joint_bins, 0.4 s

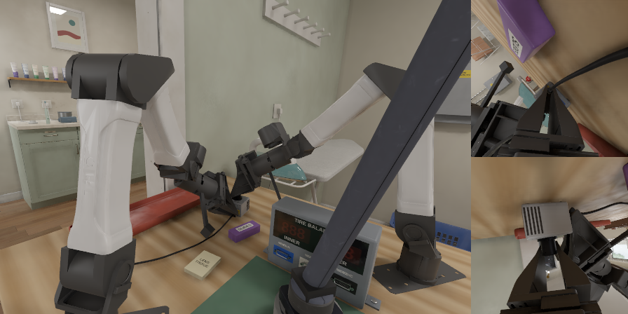R joints 35 11 126 -12 64 -17, 395 9 63, 37 78 -51, -91 42 -1, 23. L joints 28 13 136 -17 54 19, 347 23 20, 26 -81 -53, 54 58 -61, 9. Camera -231 186 342, 93 -26 -25, -26 -97 4

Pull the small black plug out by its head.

128 128 129 127 128 127 44 127 128 128 129 126 132 16
